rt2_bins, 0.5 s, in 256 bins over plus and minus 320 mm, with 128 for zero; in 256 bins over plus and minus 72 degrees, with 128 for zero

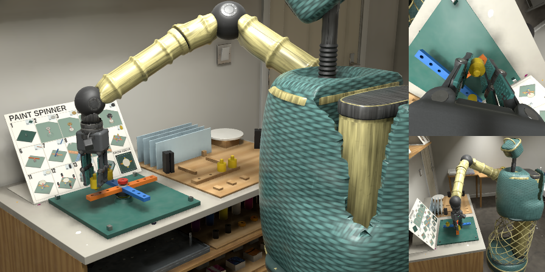R 584 377 119, -1 0 -100, 79 62 -1, 29. Base. Camera -879 1062 731, 77 -57 -29, -60 -80 -1

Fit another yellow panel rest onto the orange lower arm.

0 132 122 122 127 127 128 211 128 128 128
